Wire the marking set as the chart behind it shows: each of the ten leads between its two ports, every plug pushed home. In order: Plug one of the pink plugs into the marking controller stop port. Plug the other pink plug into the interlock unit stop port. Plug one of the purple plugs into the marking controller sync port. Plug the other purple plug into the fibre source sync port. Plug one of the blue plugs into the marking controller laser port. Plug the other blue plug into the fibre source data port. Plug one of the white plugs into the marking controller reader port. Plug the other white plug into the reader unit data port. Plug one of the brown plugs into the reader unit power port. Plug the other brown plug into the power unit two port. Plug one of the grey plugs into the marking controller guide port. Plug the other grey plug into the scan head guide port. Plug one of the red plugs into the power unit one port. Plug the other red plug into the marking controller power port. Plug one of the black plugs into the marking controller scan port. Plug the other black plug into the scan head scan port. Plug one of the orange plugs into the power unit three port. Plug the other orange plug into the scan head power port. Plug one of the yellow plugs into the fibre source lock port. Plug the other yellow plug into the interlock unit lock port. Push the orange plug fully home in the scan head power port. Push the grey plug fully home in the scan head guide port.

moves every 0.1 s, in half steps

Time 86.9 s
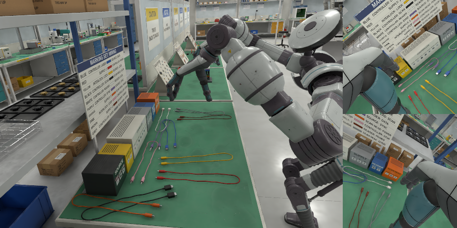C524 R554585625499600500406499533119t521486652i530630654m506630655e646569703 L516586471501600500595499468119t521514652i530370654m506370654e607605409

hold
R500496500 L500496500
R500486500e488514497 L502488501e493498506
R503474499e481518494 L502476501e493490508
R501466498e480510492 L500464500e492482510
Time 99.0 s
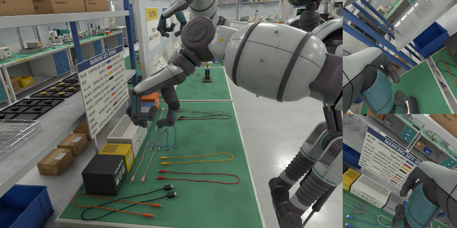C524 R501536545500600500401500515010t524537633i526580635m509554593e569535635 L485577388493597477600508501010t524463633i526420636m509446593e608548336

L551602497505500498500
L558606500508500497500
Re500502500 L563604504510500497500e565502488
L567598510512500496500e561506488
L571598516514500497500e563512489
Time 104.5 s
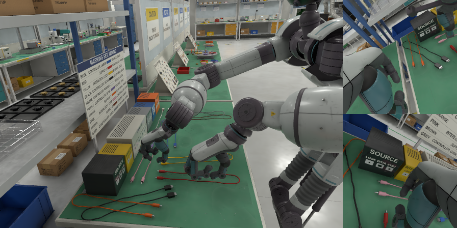C524 R476650461500600500412500548010t524537633i526580635m509554593e545589554 L523628398500600500600500502010t524463633i526420636m509446593e640551331

hold
hold
R498502499
R496504500
hold
R500500500
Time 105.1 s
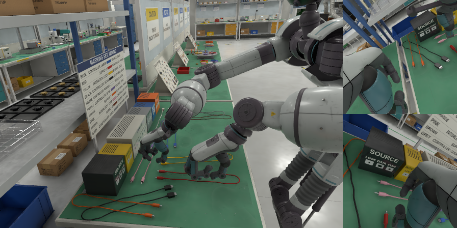C524 R475651461500600500412500548010t524537633i526580635m509554593e545589554 L523628398500600500600500502010t524463633i526420636m509446593e640551331

hold
hold
R486506503
R465516505e500496489
R447542509e501504481
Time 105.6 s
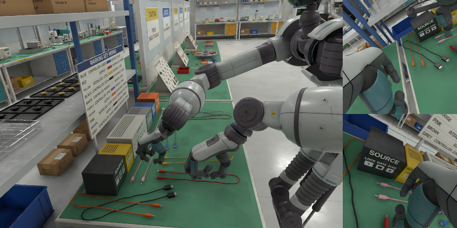C524 R471653461500600500412500548010t524537633i526580635m509554593e545589553 L523628398500600500600500502010t524463633i526420636m509446593e640551331

R441570508e508518471
R454580507499500502500e511528472
R473558504
R489532500
R497514501
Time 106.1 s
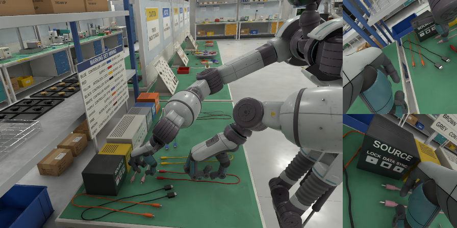C524 R462667463500600500412500548010t524537633i526580635m509554593e547593547 L523628398500600500600500502010t524463633i526420636m509446593e640551331

hold
hold
R501502498
R501510498
R501518498
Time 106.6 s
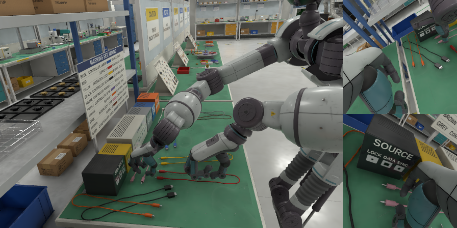C524 R462668463499600500412500548010t524537633i526580635m509554593e547594547 L523628398500600500600500502010t524463633i526420636m509446593e640551331

R500526500
R500526500
R502522501
R500514500
R500506500
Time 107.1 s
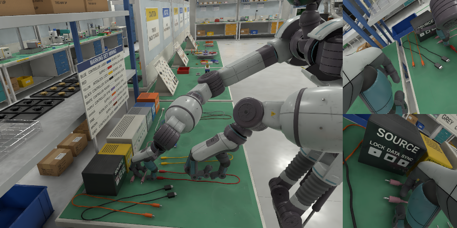C524 R462673463499600500412500548010t524537633i526580635m509554593e548597545 L523628398500600500600500502010t524463633i526420636m509446593e640551331

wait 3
R500502500i499500500
hold
R500504500
hold
R500502500
hold
Rt500501500i500499501
Rt500505500i500496501
hold
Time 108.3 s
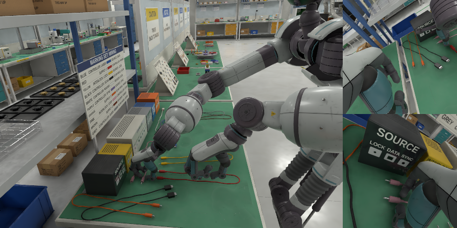C524 R462673463499600500412499548008t524538633i526578635m509554593e549597545 L523628398500600500600500502010t524463633i526420636m509446593e640551331

Ri501495500
Rt500502500i501495500
Rt500502500i501495500
Rt500503500i500496501
Rt500503500i500496501
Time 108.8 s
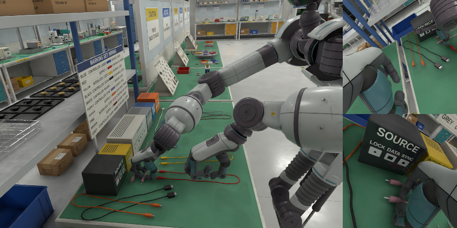C524 R462673463499600500412499548000t524543633i527571635m509554593e549597545 L523628398500600500600500502010t524463633i526420636m509446593e640551331

Rt500504500i500499501
Rt500501499i500499499m500500499
Rt501503498i501497498m500500496
Rt501504497i501495497
Rt501506497i501494497m500500496
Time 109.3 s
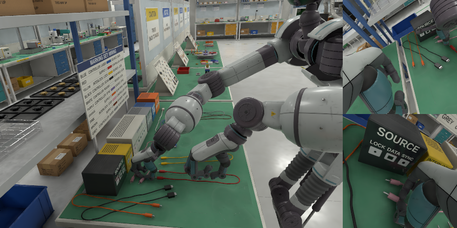C524 R462674463499600500412500548000t525546632i528568634m509554589e549597545 L523628398500600500600500502010t524463633i526420636m509446593e640551331

R500494500t500504499i500496499m500500496
R500482500t500501500i500499500m500500496
R500464500m500500496e490478509
R501450503500502500500i500498500m500500496e487472512
R507432514501512498500t500502500e486470518
